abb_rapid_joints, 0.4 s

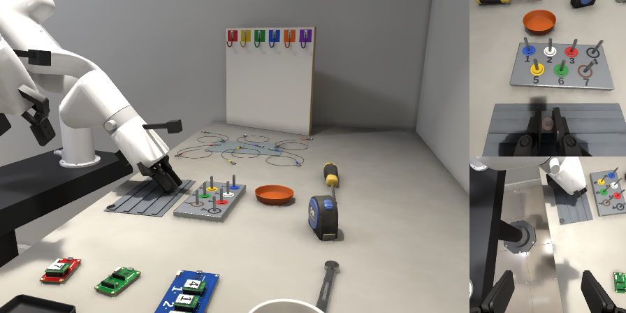R joints 26 -12 -18 129 24 64 -92, 452 -190 188, -6 43 -90, 100 1 -6, 89. L joints 97 43 -61 131 36 4 26, 556 74 32, 62 11 -78, 16 -99 0, 17. Camera 1025 -657 336, -38 88 -28, 92 39 0
T_ROB_R: MoveAbsJ [26.2,-12.2,-17.9,128.8,24.4,64.4,-92.2], vmax, fine, tool0;
T_ROB_R: g_MoveTo 89.0;
T_ROB_L: MoveAbsJ [97.4,42.7,-60.5,130.7,35.7,4.3,26.2], vmax, fine, tool0;
T_ROB_L: g_MoveTo 17.4;

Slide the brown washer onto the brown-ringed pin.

T_ROB_L: MoveAbsJ [98.9,42.3,-62.4,130.8,35.2,5.5,26.3], vmax, fine, tool0;
T_ROB_L: g_MoveTo 15.8;
